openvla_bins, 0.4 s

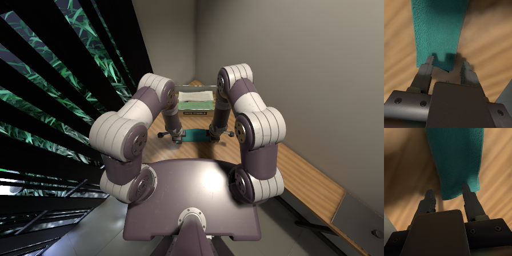R 119 58 880, -4 32 95, 0 -95 32, 50. L -75 62 878, 6 32 95, 1 95 -32, 51. Base. Head 0 63. Camera 1661, 0 -45 -89

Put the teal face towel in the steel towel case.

128 134 136 128 128 128 136 129 132 137 128 128 128 137 128 128 128 128 128
